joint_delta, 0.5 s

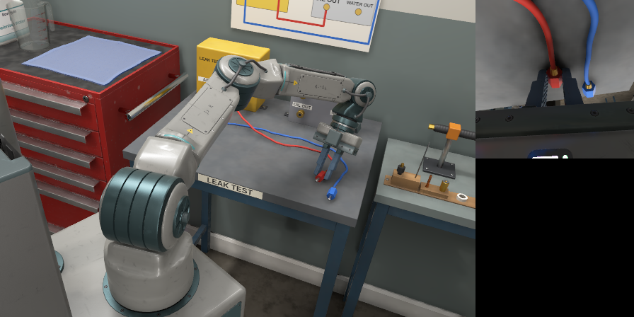R joints -30 79 -69 63 53 102 143, 608 16 16, -51 -5 -86, 14 -99 -2, 19. Torso joints 519. Base. Camera -205 -432 654, 61 56 -56, 71 -71 5

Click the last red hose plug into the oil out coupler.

R494491495497480499469481 B500500500
